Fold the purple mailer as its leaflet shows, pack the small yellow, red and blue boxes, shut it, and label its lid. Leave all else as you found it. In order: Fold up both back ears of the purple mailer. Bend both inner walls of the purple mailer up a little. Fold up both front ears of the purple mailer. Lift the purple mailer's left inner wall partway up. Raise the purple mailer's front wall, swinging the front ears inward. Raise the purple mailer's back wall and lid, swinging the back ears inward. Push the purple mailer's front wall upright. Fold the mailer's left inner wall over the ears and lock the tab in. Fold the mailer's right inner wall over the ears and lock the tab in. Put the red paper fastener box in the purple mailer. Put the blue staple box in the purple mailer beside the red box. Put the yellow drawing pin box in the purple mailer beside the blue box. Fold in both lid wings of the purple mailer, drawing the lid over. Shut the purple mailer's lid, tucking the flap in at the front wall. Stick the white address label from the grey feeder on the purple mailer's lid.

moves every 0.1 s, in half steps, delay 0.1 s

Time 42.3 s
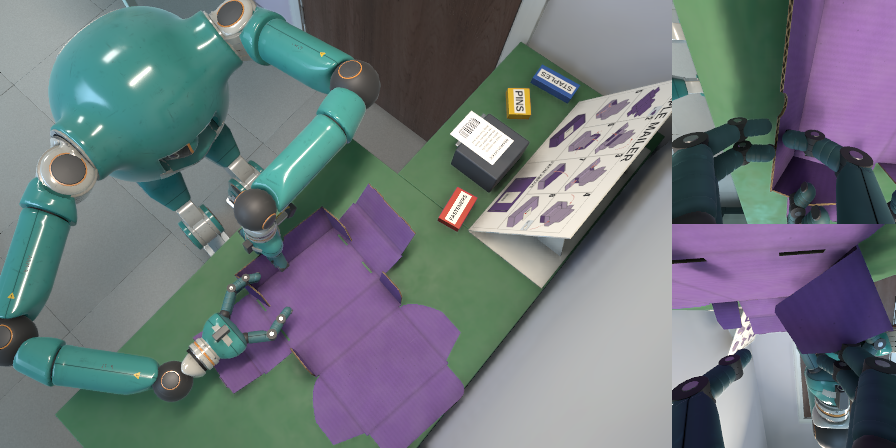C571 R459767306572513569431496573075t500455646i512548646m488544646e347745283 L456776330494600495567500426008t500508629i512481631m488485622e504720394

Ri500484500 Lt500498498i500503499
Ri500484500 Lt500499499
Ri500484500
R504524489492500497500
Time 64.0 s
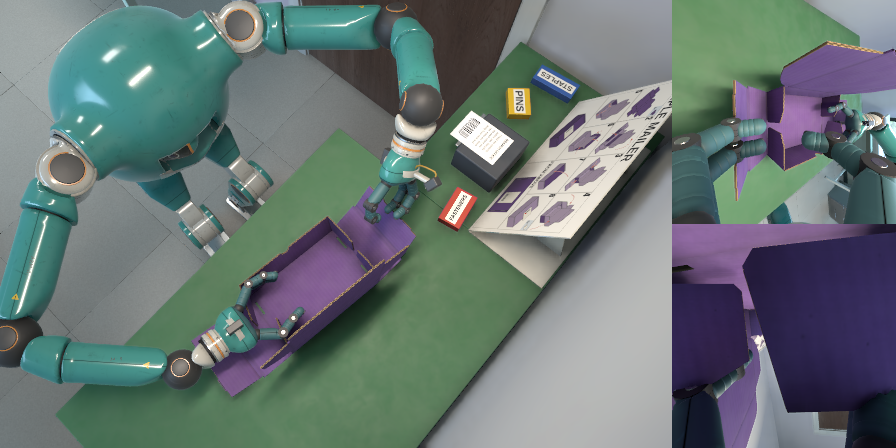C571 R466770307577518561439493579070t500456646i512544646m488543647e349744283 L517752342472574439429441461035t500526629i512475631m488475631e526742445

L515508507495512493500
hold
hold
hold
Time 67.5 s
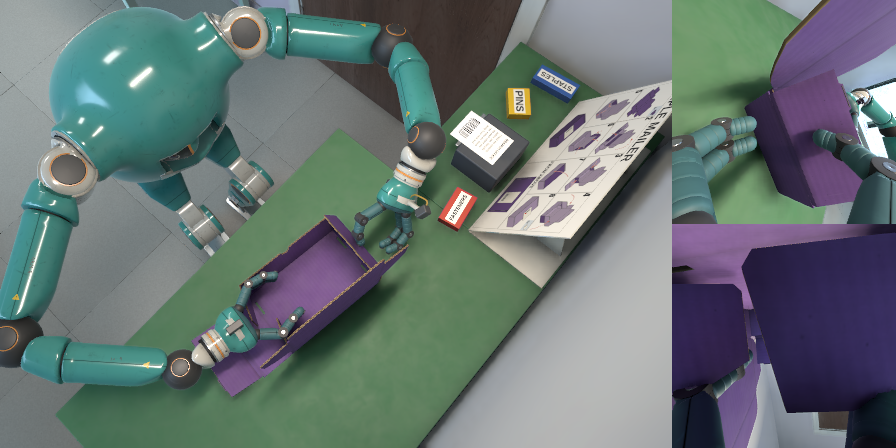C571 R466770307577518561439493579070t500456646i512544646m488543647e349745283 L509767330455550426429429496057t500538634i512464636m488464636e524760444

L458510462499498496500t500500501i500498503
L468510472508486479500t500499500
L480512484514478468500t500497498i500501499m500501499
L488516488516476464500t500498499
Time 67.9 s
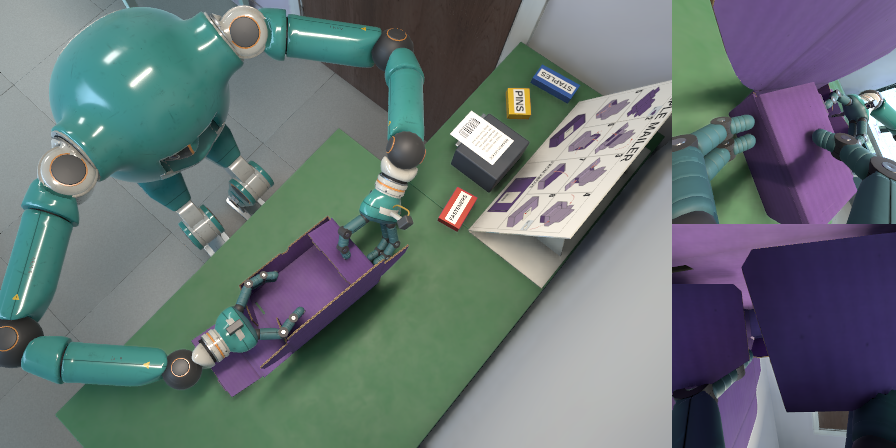C571 R466770307577518561439493579070t500456646i512544646m488543647e349745283 L502769325468558425421439487058t500537634i512462638m488462639e525756441

L492522486518474465500t500498500i500501500m500501500
L496524487518472465500t500497501i500503500m500502500
L498524487516474466500t500493500i500507500m500506500
L500526488513476470500i500506499
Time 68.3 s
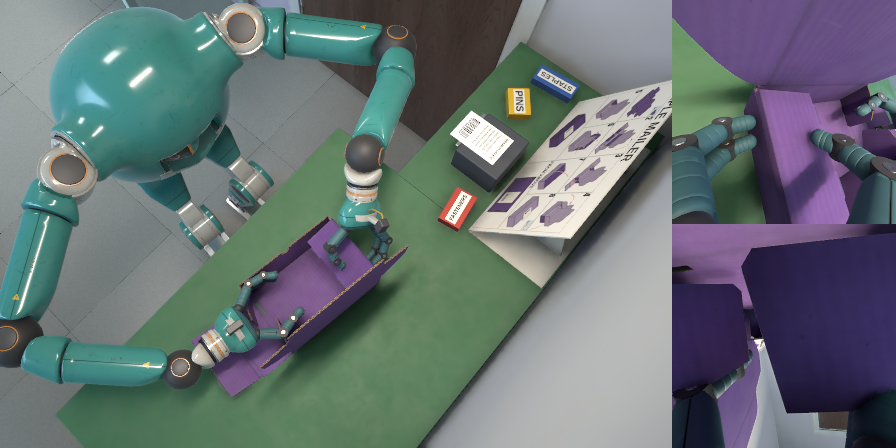C571 R466770307577518561439493579070t500456646i512544646m488543647e349745283 L501773323499571430413465465052t500534634i512465638m488464638e525749433

L502528490513476474500t500499500i500501500m500501500
L501528492514478478500
L503526494516480480500i500499500m500499500
L504522499515484484500
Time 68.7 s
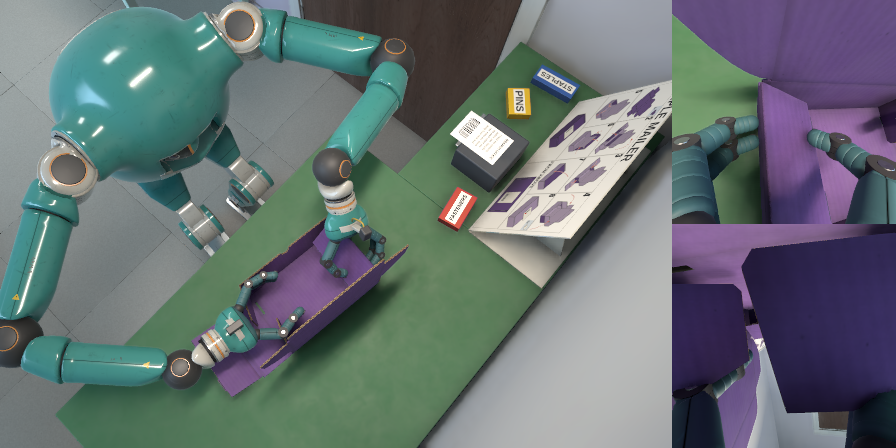C571 R466770307577518561439493579070t500456646i512544646m488543647e349745283 L502778322521575438415482450049t500533634i512466638m488466638e524748426

L504518501512486488500t500499500
L504516503510488490500t500498499i500501499m500501499
L504516503510488490500t500499499
L504514503508490489500i500500499
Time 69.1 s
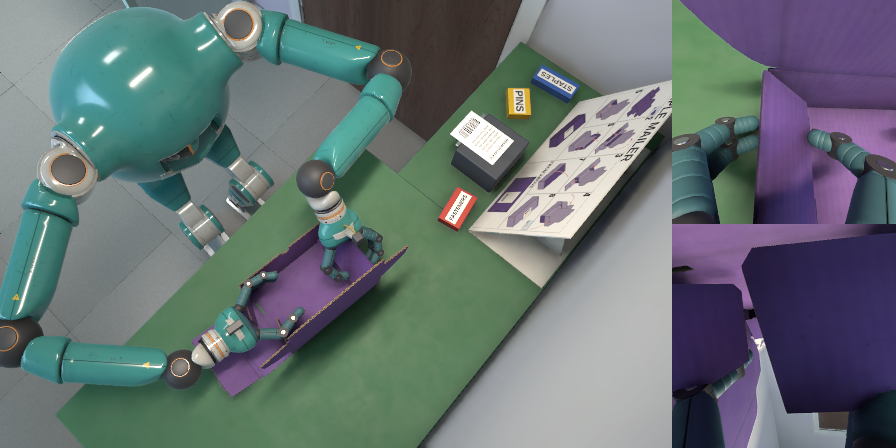C571 R466770307577518561439493579070t500456646i512544646m488543647e349745283 L503781324535578448420496440048t500532633i512467637m488467637e521747417

L504512503508492491500
L506510503505492493500t500498500
L508512501t500497499i500501499m500501499
L508510499500502502500i500502499
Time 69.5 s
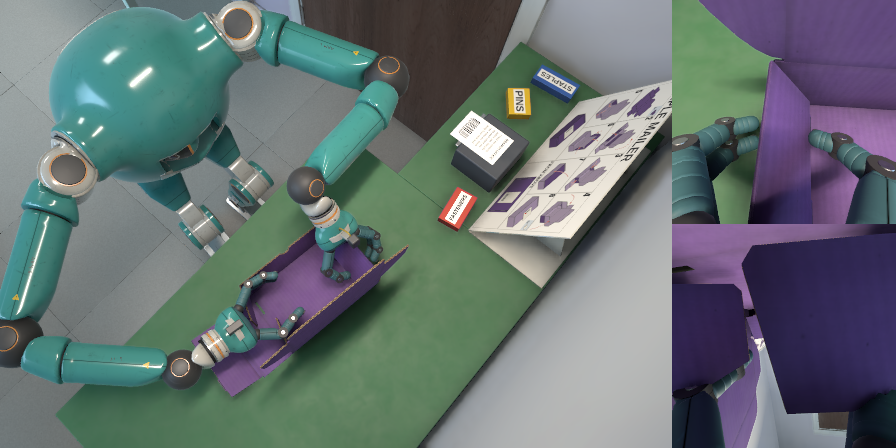C571 R466770307577518561439493579070t500456646i512544646m488543647e349745283 L503783325542577452423502436049t500533633i512467636m488467637e520746415

L510506500497506506500t500496499i500502499m500502499
L510504502t500495498i500502499m500502499
L510504502i500502499m500502499
Lt500493497i500503499m500502499
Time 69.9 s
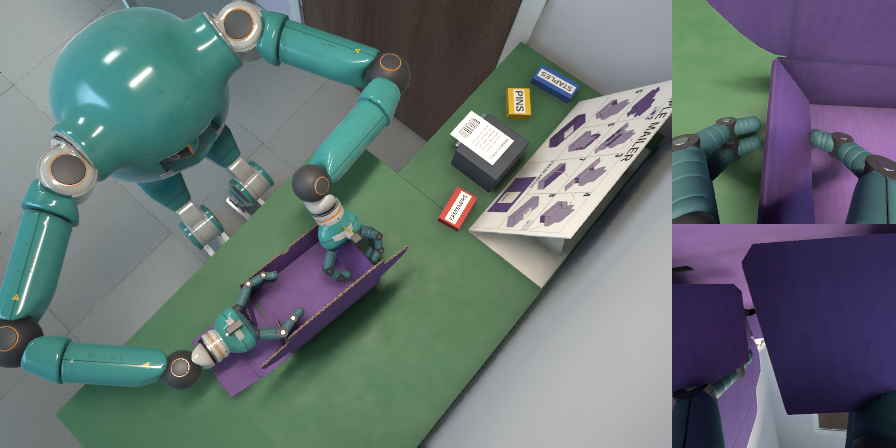C571 R466770307577518561439493579070t500456646i512544646m488543647e349745283 L504783325539577450422499438047t500534633i512469635m488469636e521747417

Lt500492497i500503499m500502499
Li500503499m500503499
Lt500491497m500503499
L508500501t500491496i500502499m500503498
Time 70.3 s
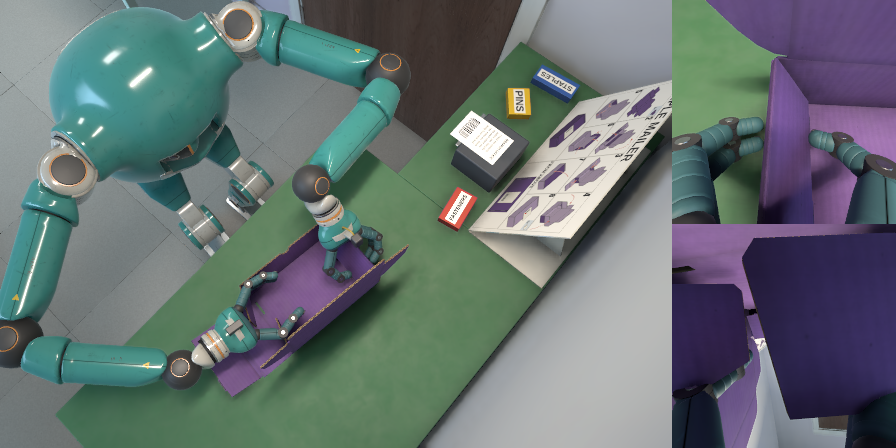C571 R466770307577518561439493579070t500456646i512544646m488543647e349745283 L504784325539577450422499438044t500533632i512472634m488472635e521747417

Lt500490495i500502498
Lt500490495i500503498m500502498
Lt500485493i500507494m500507494
Lt500484493i500507495
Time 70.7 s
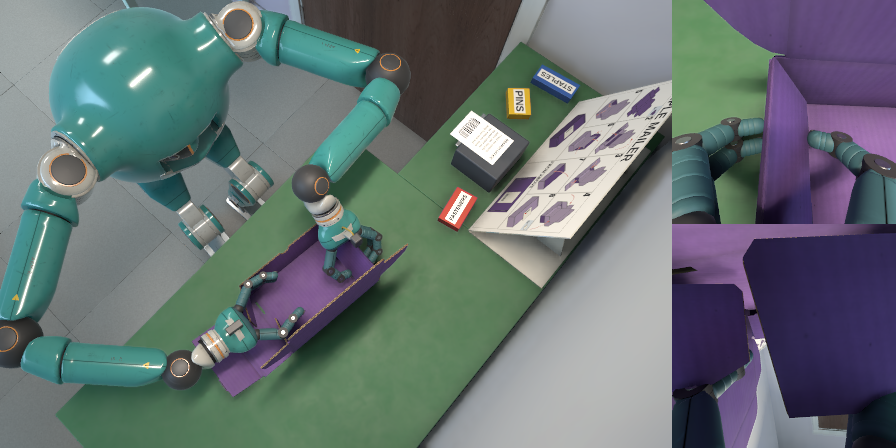C571 R466770307577518561439493579070t500456646i512544646m488543647e349745283 L504784325539578450422499438040t500532631i512475632m488474632e521747417

Lt500483493i500508495m500508495
Li500507498
Lt500486494i500507498m500507498
Li500509497m500508497
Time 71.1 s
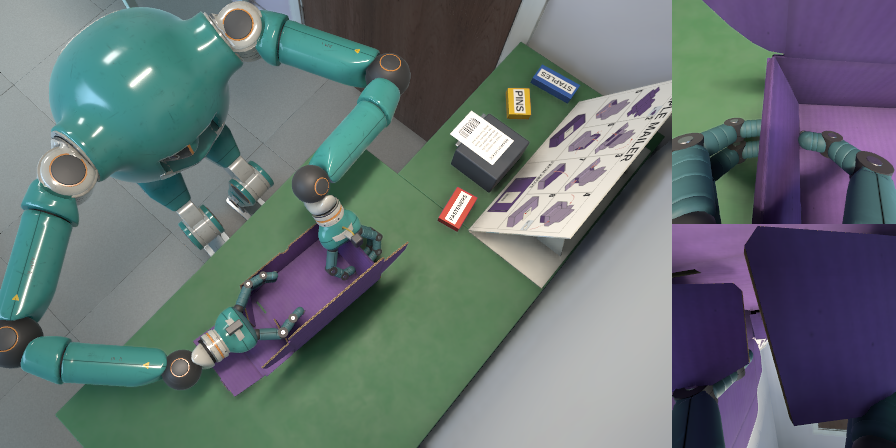C571 R466770307577518561439493579070t500456646i512544646m488543647e349745283 L504784325539578451422500437027t500522629i512478629m488478629e521747417

Lt500488495i500510497m500510497
Lt500487493i500510496m500510496
Lt500486493i500511496m500511496
Lt500486492i500512495m500512495
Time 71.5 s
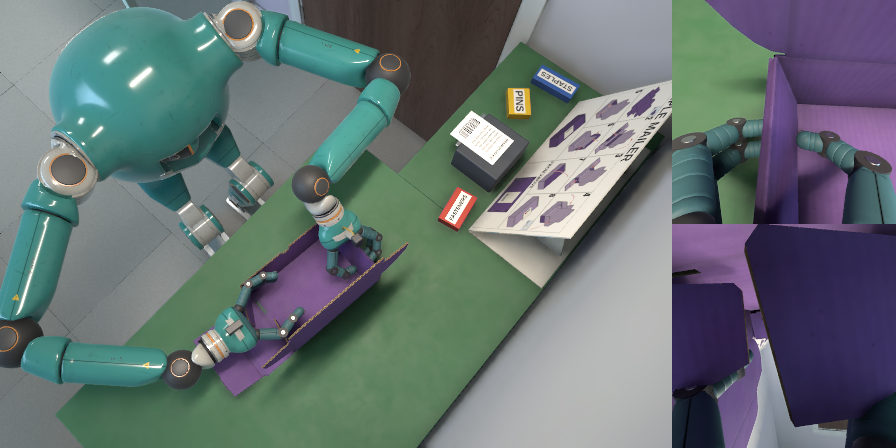C571 R466770307577518561439493579070t500456646i512544646m488543647e349745283 L504784325540578451423500437023t500520629i512480629m488480630e521747417

L506500499500502502500i500512495
Lt500486492i500513495m500513495
L504498499
Lt500485491i500514494m500513494
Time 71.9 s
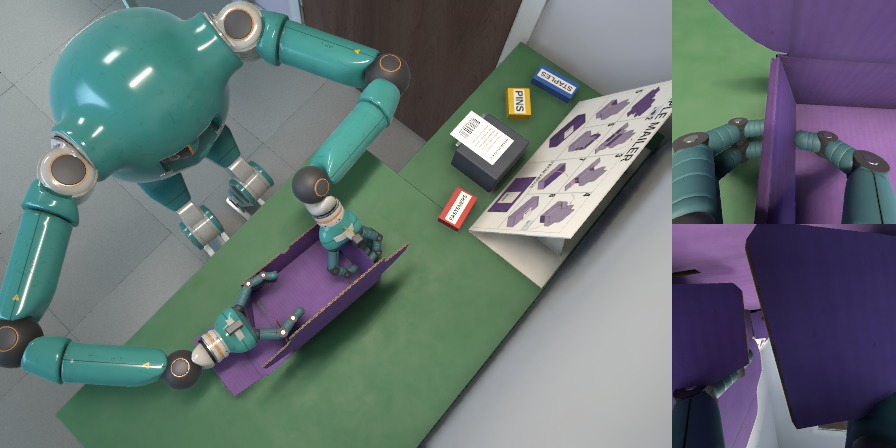C571 R466770307577518561439493579070t500456646i512544646m488543647e349745283 L505784325540578452423501436020t500518629i512481630m488481630e521747417

Lt500484491i500514494m500514494
L504498501t500491495i500508497m500508497
L505500505t500500499i500501500m500501500
L507506505498502502500t500502500i500499500m500499500
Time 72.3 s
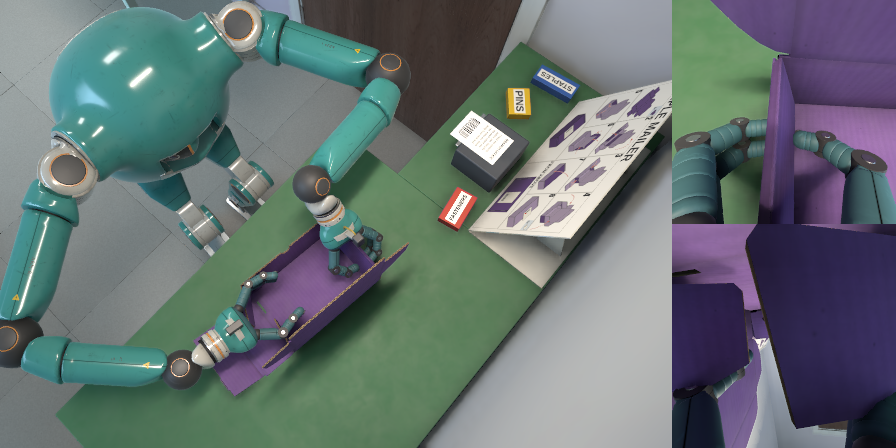C571 R466770307577518561439493579070t500456646i512544646m488543647e349745283 L505784326540578452423500437019t500518630i512482630m488482630e521747417

L507514505i500498499m500498499
L506520503i500499499m500499499
L504528501t500499499
L506534501
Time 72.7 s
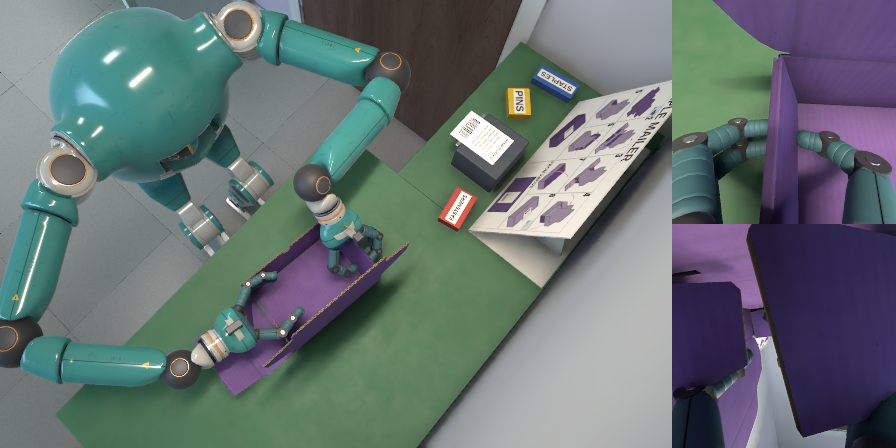C571 R466770307577518561439493579070t500456646i512544646m488543647e349745283 L505785326540578451423500437023t500521630i512481630m488481630e521748418

L506538501t500498499
L506538501m500501500
hold
L508528499t500500499i500499500m500500501
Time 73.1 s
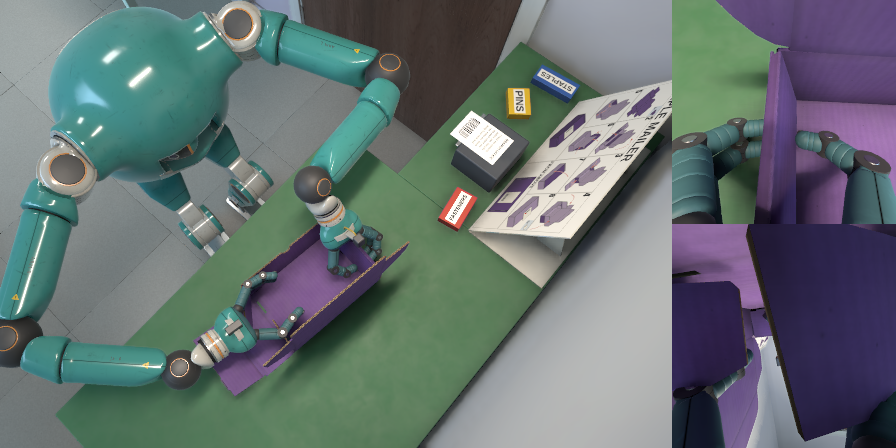C571 R466770307577518561439493579070t500456646i512544646m488543647e349745283 L504786326538580453423500436022t500519629i512480630m488480630e521748417

L508514499
L510502500
L510494500
L508492499i500504501m500505500
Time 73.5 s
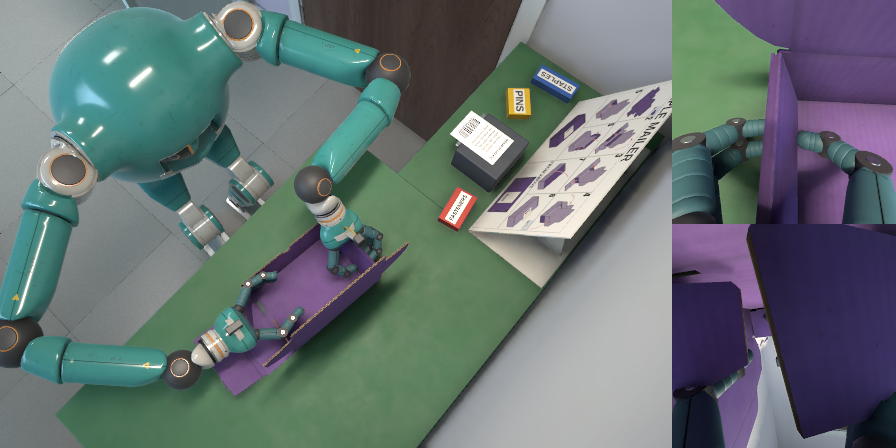C571 R466770307577518561439493579070t500456646i512544646m488543647e349745283 L505785326539579453423500437024t500521629i512479630m488480631e521747417

L506494499t500499500
Li500504501m500505500
L504502499t500499500i500505500m500505500
Lt500499500i500505500m500501500
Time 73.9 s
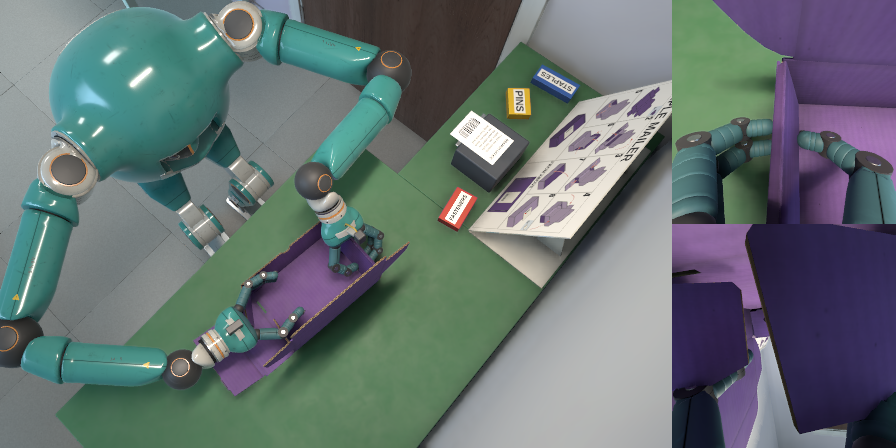C571 R466770307577518561439493579070t500456646i512544646m488543647e349745283 L505784327539578451422500437020t500521630i512484631m488485631e521747419

Li500505500
Li500500499m500501500
Lt500492496i500504497m500507497
Lt500485492i500510494m500512494
Lt500480487i500515491m500516490
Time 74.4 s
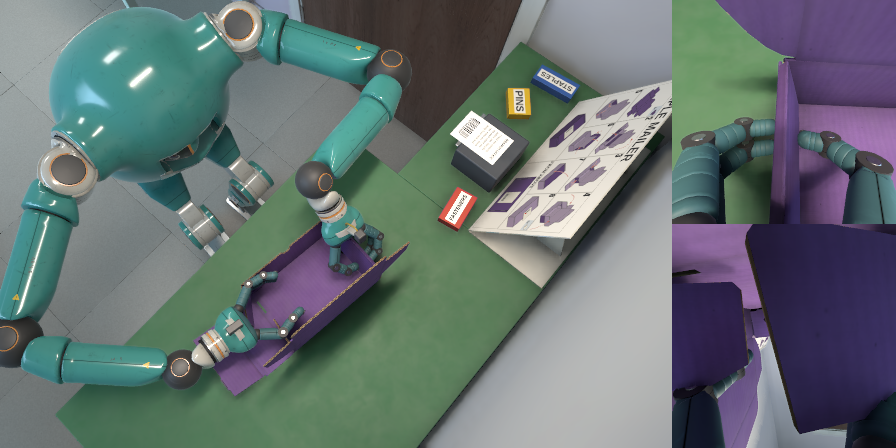C571 R466770307577518561439493579070t500456646i512544646m488543647e349745283 L506784327539578451422499437016t500519629i512486630m488487631e522747419

Lt500484490
Lt500485491i500514493m500516492
Lt500487493i500513494
Lt500489494i500512495m500514494
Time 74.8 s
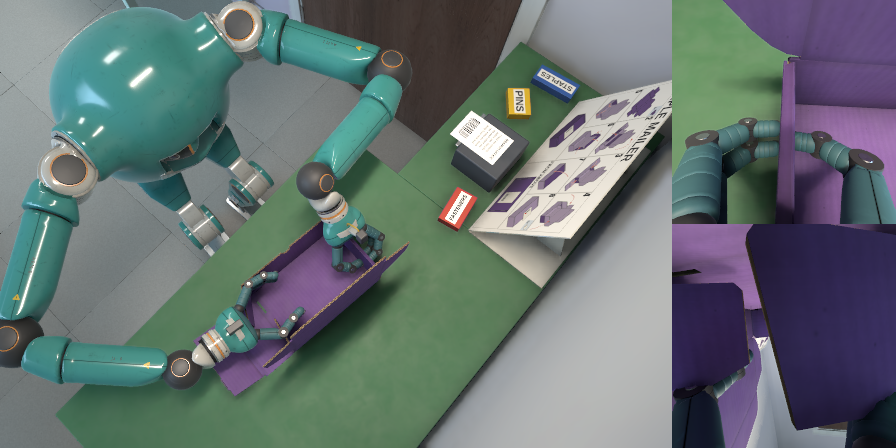C571 R466770307577518561439493579070t500457646i512543646m488543647e349745283 L506784327540578452423500437005t500512627i512490628m488490629e522747419

Lt500491494i500511495m500512494
Lt500493495i500508496m500509495
Lt500495496i500506497m500507496
L495502495500500498500t500497498i500504498m500506497
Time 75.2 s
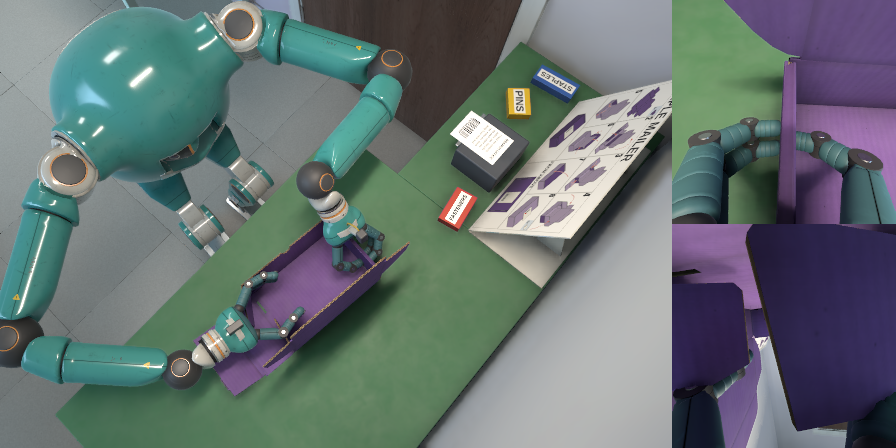C571 R466770307577518561439493579070t500457646i512543646m488543647e349745283 L506784327540578451423500437005t500512628i512490629m488490630e522747419

L495504493503496496500t500498499i500504499m500505498
L495508493505494495500
L495514495i500504498
L495520495t500498499
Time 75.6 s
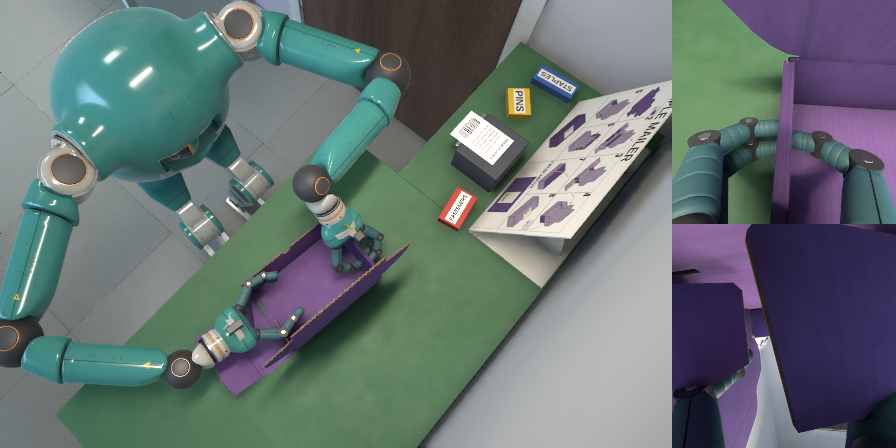C571 R466770307577518561439493579070t500457646i512543646m488543647e349745283 L506784327544577454425503434006t500513628i512490630m488490630e521747417

L495528495
L495534495
L495538495t500496498
L495542495i500505498m500506497
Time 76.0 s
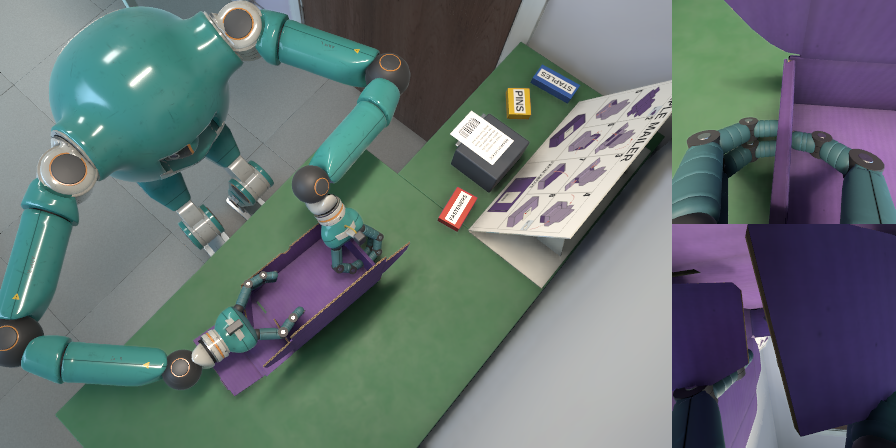C571 R466770307577518562439493579070t500457646i512543646m488543647e349745283 L506785327543578454425503434006t500513628i512490629m488490630e521748417

L495544495t500496497
Lt500498499i500503499m500504499
L495544495t500501500i500501500m500501500
Lt500502501i500499501m500499501
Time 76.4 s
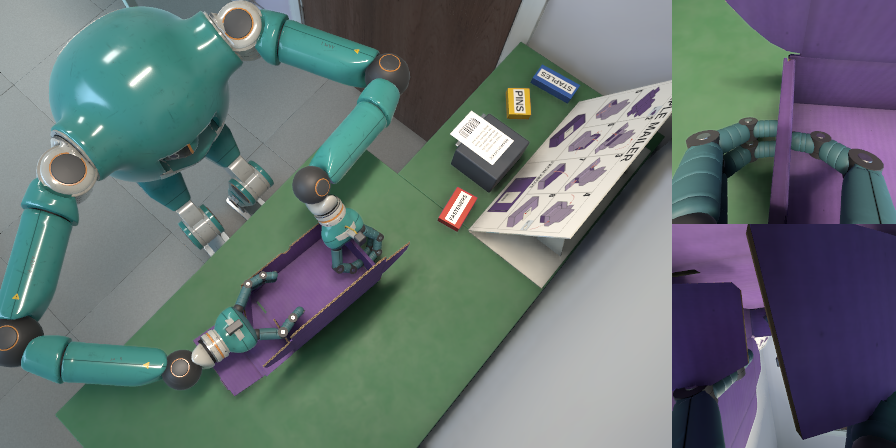C571 R466770307577518562438493579070t500457646i512543646m488543647e349745283 L506785327543578455425503434005t500512627i512490629m488490629e521748416

Lt500504501i500498501m500498501
Li500498500
hold
hold
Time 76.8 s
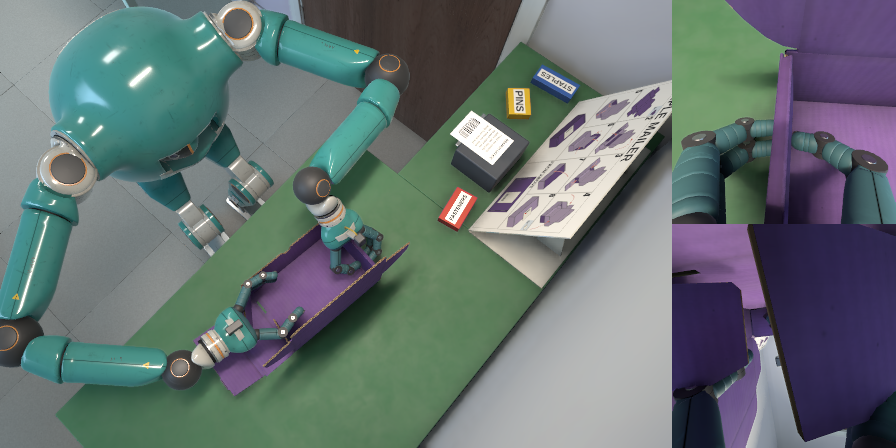C571 R466770307577518562438494579070t500457646i512543646m488543647e349745283 L505785327541579455424502435012t500516628i512486629m488486630e521748416

Lm500501499
Li500501500
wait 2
L503530496495498493500i500502500
L503522496495500495500t500502500i500501500m500500499
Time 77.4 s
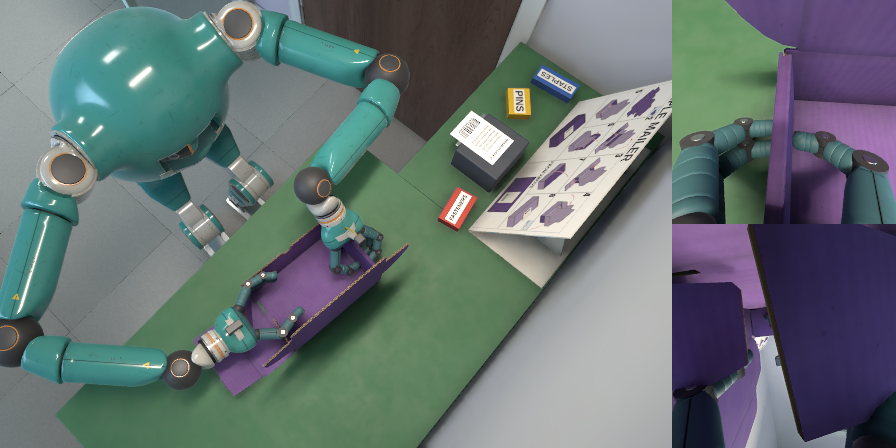C571 R466770307577518562438493579070t500457646i512543646m488543647e349745283 L505785327540580455424502435013t500516628i512486629m488486630e521748417

L503514496492502497500i500500499
L504504499492504499500i500500499
L504498499
L503494496
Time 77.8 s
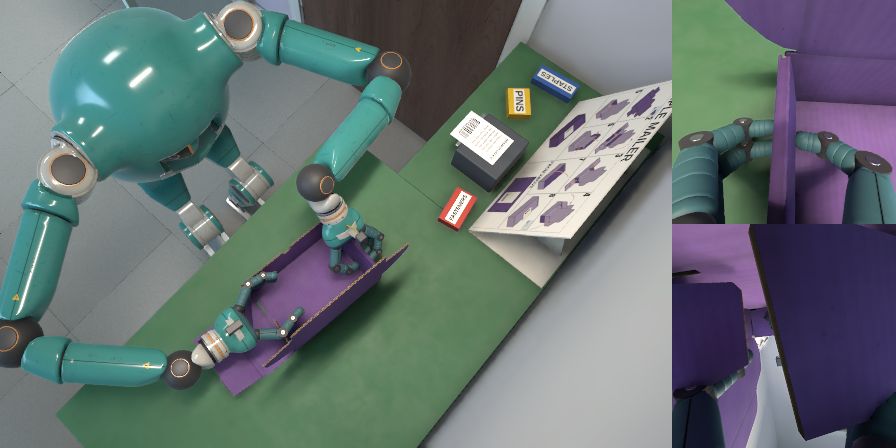C571 R466770307577518561439493579070t500457646i512543646m488543647e349745283 L505785327538579453423500437017t500519628i512485629m488485629e521748418

L503496496t500499499
Lm500501500
Lt500498498
L502502498498500500500t500496499i500501500
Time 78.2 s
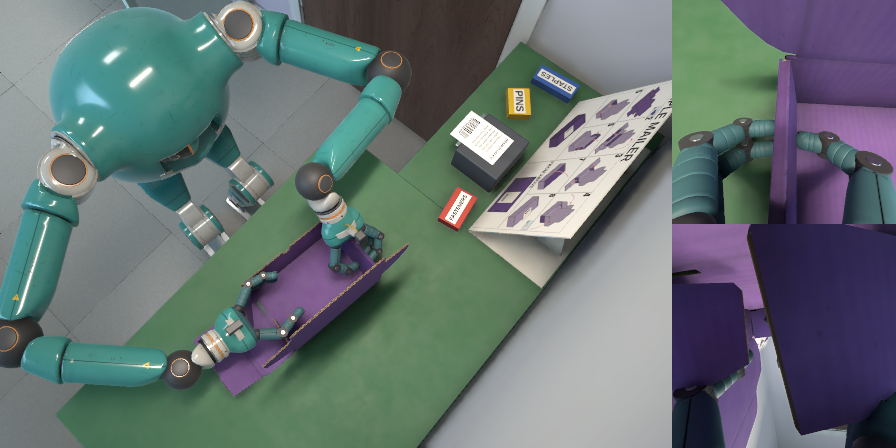C571 R466770307577518561439493579070t500457646i512543646m488543647e349745283 L506784327540578452423500437017t500519628i512485629m488485630e521747418

Lt500489496i500506498m500507497
Lt500483492i500512495m500512494
Lt500483490i500513493m500514492
Lt500486492i500514493m500514493
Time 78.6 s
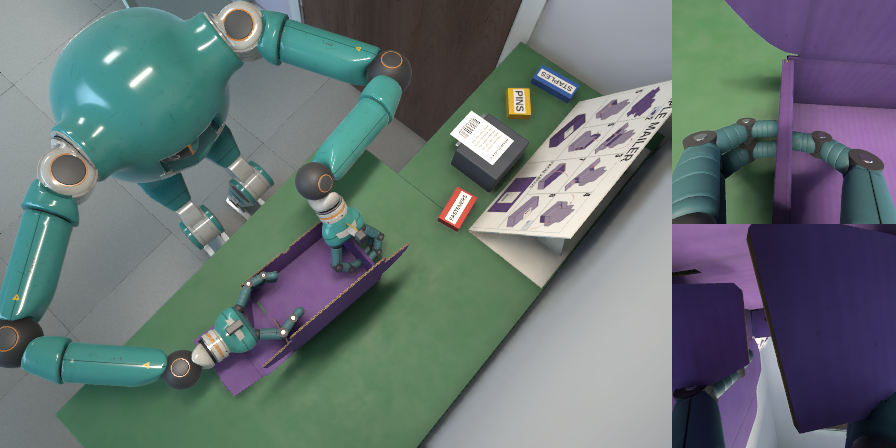C571 R466770307577518561439494579070t500457646i512543646m488543647e349745283 L506784327540578452423500436005t500511626i512489628m488489628e521747419

L500500498t500488493i500513494
Lt500489494
Lt500490494i500511494m500512494
Lt500491495i500510495m500510495
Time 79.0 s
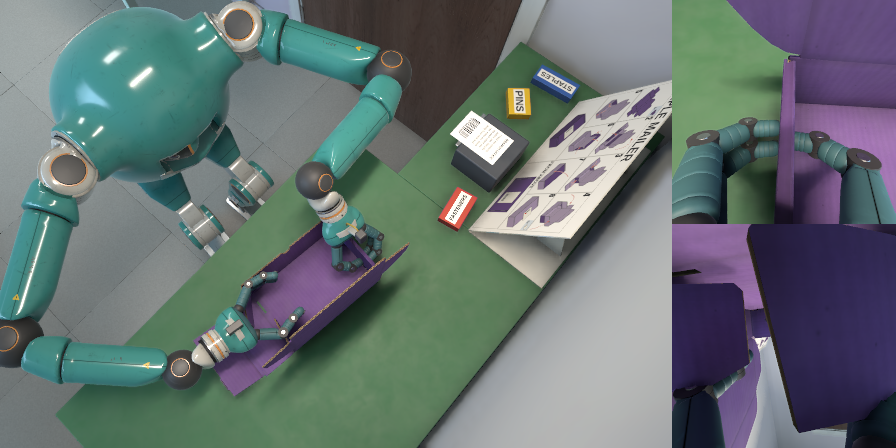C571 R466770307577518561439494579070t500457646i512543646m488543647e349745283 L506784327540578451423500437004t500511628i512490629m488489630e521747419

Lt500493496i500508495m500509495
Lt500494497i500507496m500508496
Lt500496498i500505497m500505497
R500532502507502493500 L501502496t500499499i500502499m500502499
R500532500505502493500 L501500496t500501500i500499500m500499500
R502530498504500490500 Lt500502500i500498500m500498500
R505528497500500486500 L503500496t500502500i500498500m500498500
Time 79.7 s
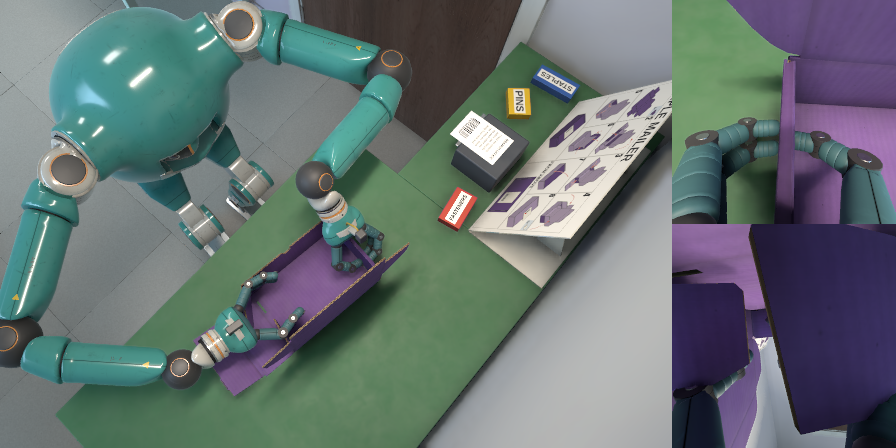C571 R466770307577518561439495579070t500457646i512543646m488543647e349745283 L506783327540578451423500437008t500513628i512488630m488488630e522747419

R507528493500502486500
R507528493500500488500 L503502496t500501499
R508528491
R507528493 Lm500500499
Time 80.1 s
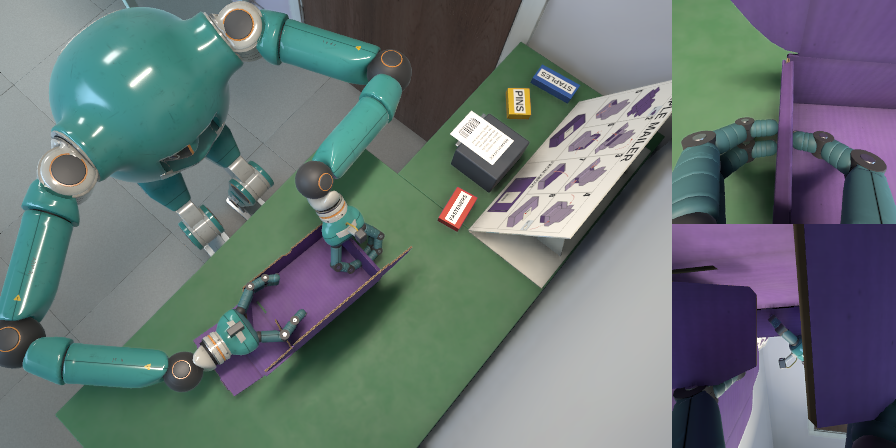C571 R467770306577518561438498579069t500457646i512544646m488543647e350746283 L506783327540578451423499437012t500515628i512487630m488486630e521747419

R507530495507502493500
R503532496511502496500
R501532496513502498500 Lt500498499
R498534498514500500500
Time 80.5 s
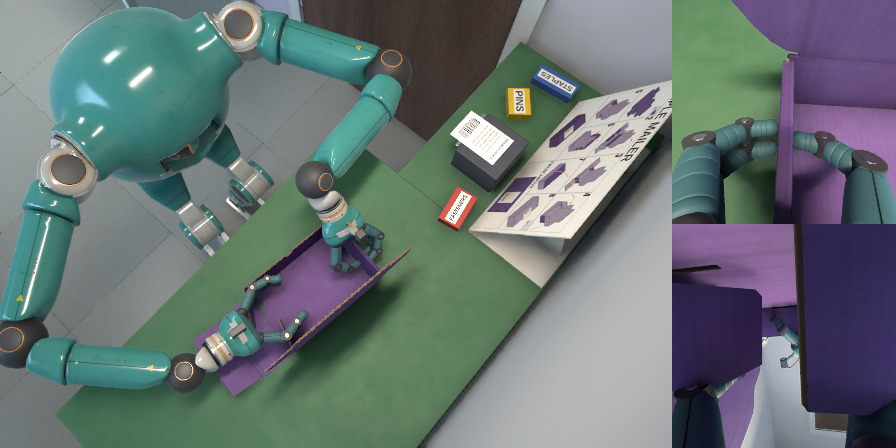C571 R468770305578517561439496579069t500457646i512544646m488543647e350746283 L506783327540578451423499437012t500516628i512487630m488486629e521747419

R496536499514500500500
R496536501 Lt500500502i500503501m500503502
L502504498t500501502
R498536500 L502506498t500500501i500501501m500501501
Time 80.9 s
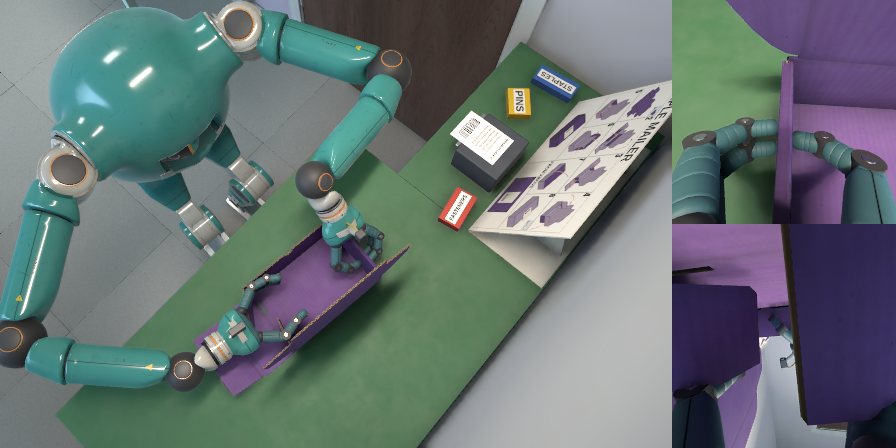C571 R467770306577517561439495579070t500457646i512543646m488543647e350746283 L506783327540578451423500437012t500516629i512487631m488487631e522747419

Lt500493496i500504497m500503497
R498536498 Lt500486492i500509494m500508494
Lt500484490i500511493m500511493
Lt500489493i500509495m500509495
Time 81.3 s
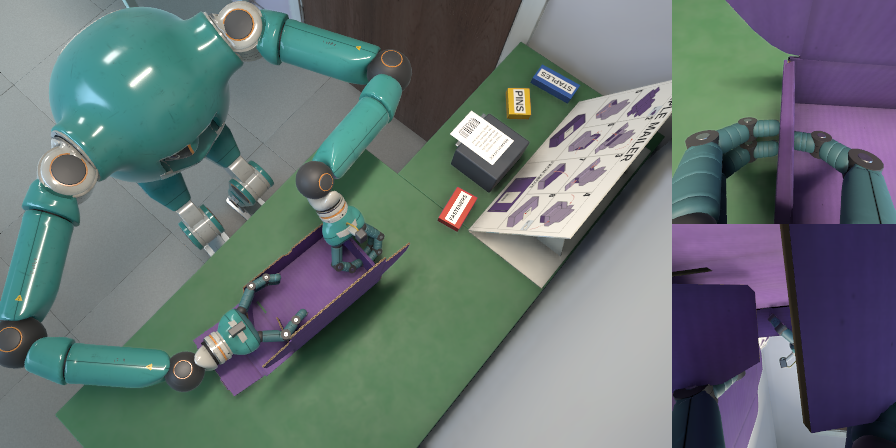C571 R467771306577517561439495579070t500457646i512543646m488543647e350746283 L506784327540578451423500437005t500511627i512490629m488489629e522747419

L501502496t500489494i500510495m500509496
Lt500490495i500509496
L501502496t500492496i500508497m500508497
L501504494503496496500t500493496m500507497
L499506494505494493500t500494497i500507497m500506497
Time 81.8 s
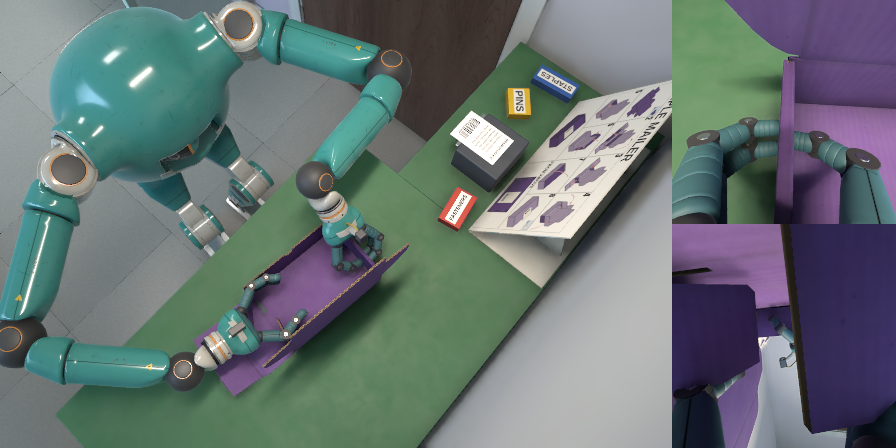C571 R467771306577518561439495579070t500457646i512543646m488543647e350746283 L506784327540578451423500436004t500511628i512490630m488489630e522747419

L499512494t500495497i500505497m500505497
L499518494t500496498m500505498
L499524494502500500500t500497498m500504498
L499532496i500505498
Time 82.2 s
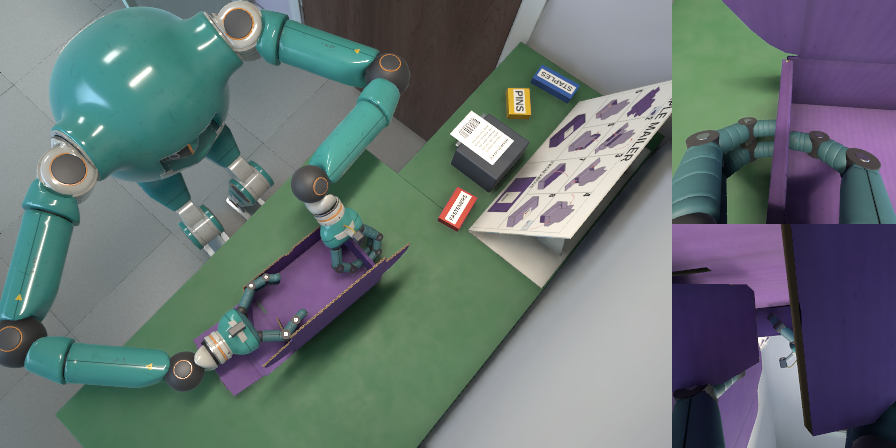C571 R467771306577518561439495579070t500457646i512543646m488543647e350746283 L506784327544577453425503434005t500510627i512489630m488489629e521748417

L499536496t500496498i500506498m500505498
L499540496t500495498m500506498
L499542496t500494497i500507497m500507498
L499544496t500493497i500508497
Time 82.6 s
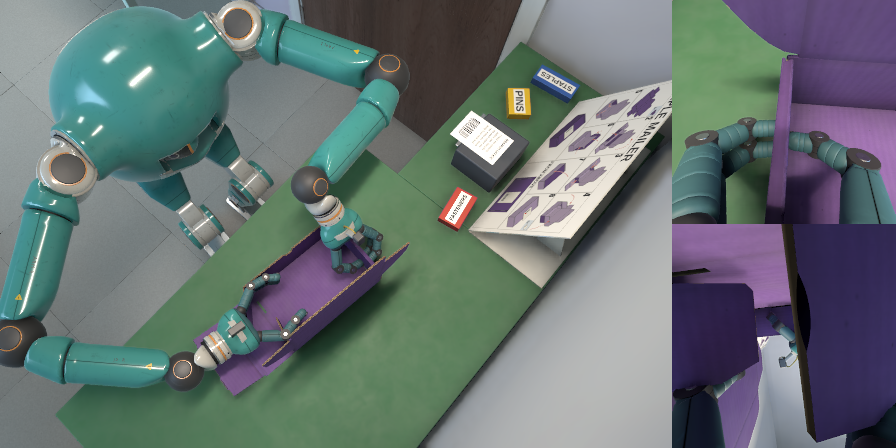C571 R467771306577517561439495579070t500456646i512543646m488543647e350746283 L506785327544577454425503434005t500510627i512489629m488488629e521748416

hold
Lm500508498
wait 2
L501544496502500500500t500495498i500507498m500507498
Lt500496499i500506499m500505499
Lt500497499i500505499
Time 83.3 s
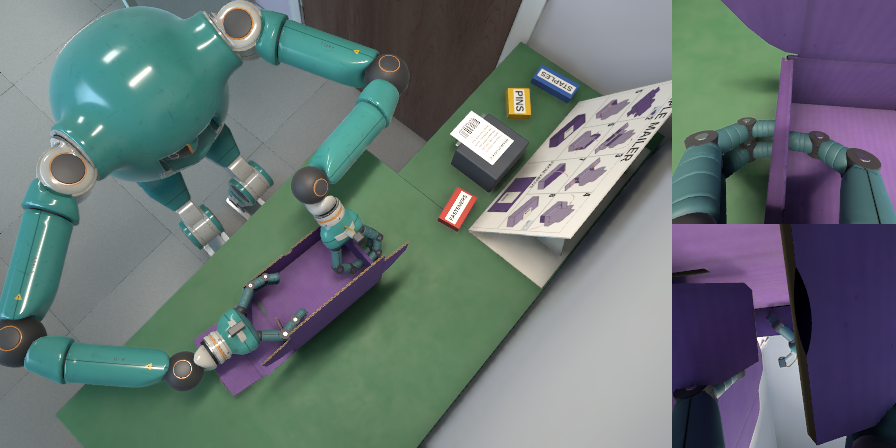C571 R467771306577518561439495579070t500456646i512543646m488543647e350746283 L506785327544577454425503434005t500510627i512489629m488488628e520748416

L500544498t500497500m500504500
Lt500498500
Li500504500
hold
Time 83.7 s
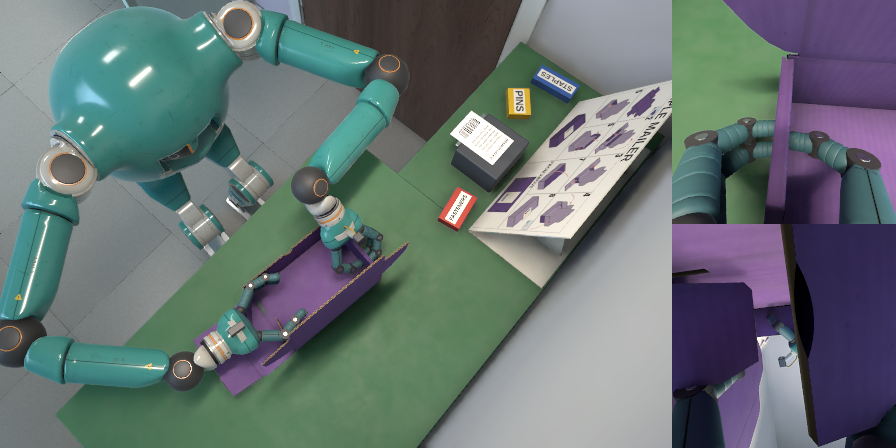C571 R467771306577517561439494579070t500456646i512543646m488543647e350746283 L506785327544577454425503434005t500510627i512489629m488488628e520748416

hold
Lm500503500
hold
hold
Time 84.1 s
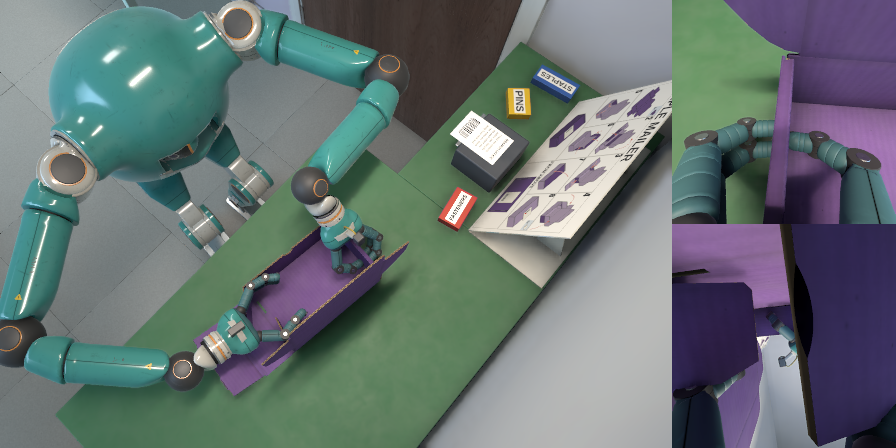C571 R467771306577517561439494579070t500456646i512543646m488543647e350746283 L506785327544577454425503434005t500510627i512489629m488488629e520748416

hold
hold
hold
hold
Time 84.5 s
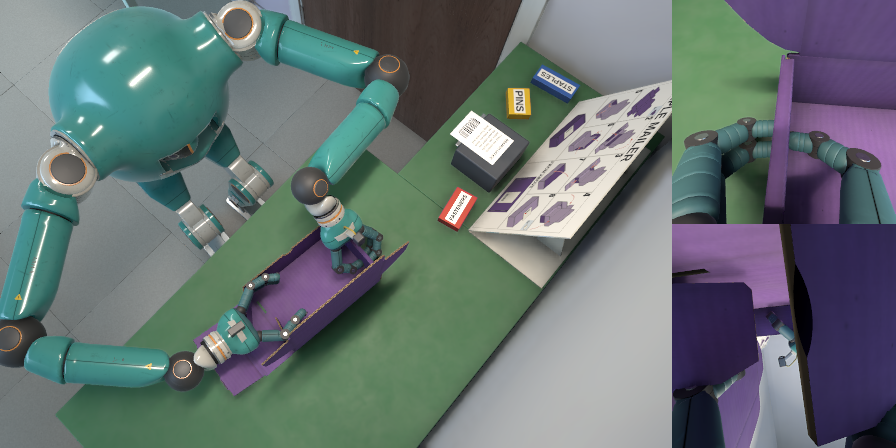C571 R467771306577517561439494579070t500456646i512543646m488543647e350746283 L506785327544577454425503434005t500510627i512488629m488488629e520748416

hold
hold
Lt500499500i500502500m500502500
Lt500501500i500501500m500501500
